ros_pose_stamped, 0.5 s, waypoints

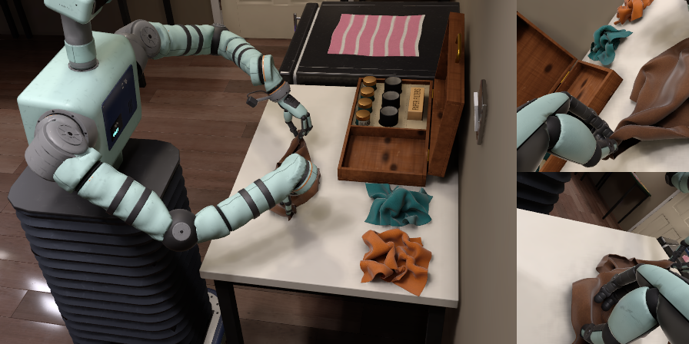R 483 -2 15, 0 0 -100, -43 90 0, 28, tips 13 19 104, 18 60 105, 3 60 105. L 479 231 71, 0 0 -100, -97 26 0, 0, tips 13 -35 103, 16 -47 105, 4 -46 104. Base. Camera 770 -1158 1087, -22 75 -62, 97 21 -10
right_pose: {position: {x: 0.4833, y: -0.0016, z: 0.0151}, orientation: {x: 0.221, y: -0.975, z: 0.001, w: 0.000}}
right_gripper: {position: 0.0281}
right_thumb: {thumb_x: 0.0127, thumb_y: 0.0191, thumb_z: 0.1044}
right_index: {index_x: 0.0181, index_y: 0.0597, index_z: 0.1048}
right_middle: {middle_x: 0.0034, middle_y: 0.0598, middle_z: 0.1053}
left_pose: {position: {x: 0.4791, y: 0.2308, z: 0.0709}, orientation: {x: 0.609, y: -0.793, z: -0.001, w: 0.001}}
left_gripper: {position: 0.0000}
left_thumb: {thumb_x: 0.0128, thumb_y: -0.0348, thumb_z: 0.1029}
left_index: {index_x: 0.0162, index_y: -0.0470, index_z: 0.1049}
left_middle: {middle_x: 0.0038, middle_y: -0.0464, middle_z: 0.1041}
base: {forward: 0.0000, left: 0.0000, turn_left: 0.000}

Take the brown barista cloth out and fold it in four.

right_pose: {position: {x: 0.4835, y: -0.0008, z: 0.0115}, orientation: {x: 0.221, y: -0.975, z: 0.001, w: 0.000}}
right_gripper: {position: 0.0228}
right_thumb: {thumb_x: 0.0127, thumb_y: 0.0211, thumb_z: 0.1044}
right_index: {index_x: 0.0181, index_y: 0.0575, index_z: 0.1048}
right_middle: {middle_x: 0.0034, middle_y: 0.0573, middle_z: 0.1050}
left_pose: {position: {x: 0.4792, y: 0.2308, z: 0.0709}, orientation: {x: 0.610, y: -0.793, z: -0.002, w: 0.001}}
left_thumb: {thumb_x: 0.0166, thumb_y: -0.0597, thumb_z: 0.0897}
left_index: {index_x: 0.0165, index_y: -0.0278, index_z: 0.0956}
left_middle: {middle_x: 0.0043, middle_y: -0.0394, middle_z: 0.1008}
base: {forward: 0.0000, left: -0.0002, turn_left: 0.000}
